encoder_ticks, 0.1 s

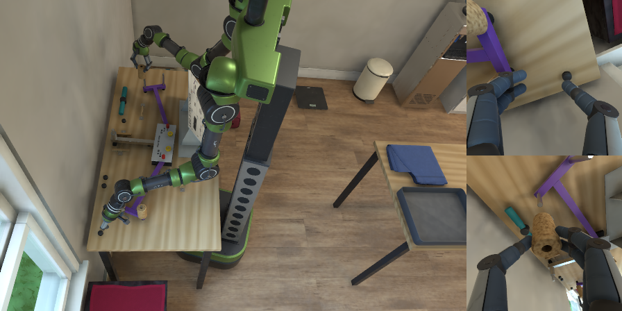R joints 27 22 75 23 -65 160, 607 -416 1015, -4 20 -98, -99 11 6, 31, tips 0 -24 144, 12 24 147, -12 25 147. L joints 30 -4 87 -21 -49 -128, 440 436 893, 15 -11 -98, 36 93 -5, 53, tips 0 36 145, 12 -34 146, -12 -35 146. Torso joints 831. Base. Camera -8 1052 2446, 0 -59 -81, -97 -20 15
2353,2295,2897,2307,1306,3871,31,0,-24,144,12,24,147,-12,25,147,2390,2002,3036,1807,1485,592,53,0,36,145,12,-34,146,-12,-35,146,831,0,0,2048

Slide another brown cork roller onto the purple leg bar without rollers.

2375,2311,2872,2308,1308,3835,17,0,8,130,12,-4,135,-12,-3,135,2390,2002,3036,1807,1485,592,54,0,36,145,12,-35,146,-12,-35,146,831,0,0,2048
